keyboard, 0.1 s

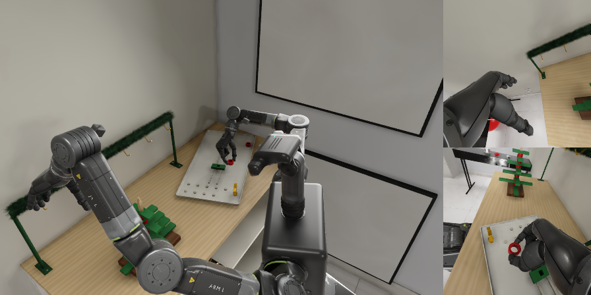R 25 908 1168, 25 90 -34, -81 1 -58, 14, tips 15 26 124, 15 65 125, 7 45 63, -10 42 56, -22 42 50. L -396 552 549, 0 100 0, 98 0 -21, 96, tips 15 12 123, 21 -106 124, 4 -106 125, -13 -107 122, -28 -104 102. Base. Camera 1031, -1 58 82, 100 2 0

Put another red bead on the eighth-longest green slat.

R> a13 r9 s17 e2 x14
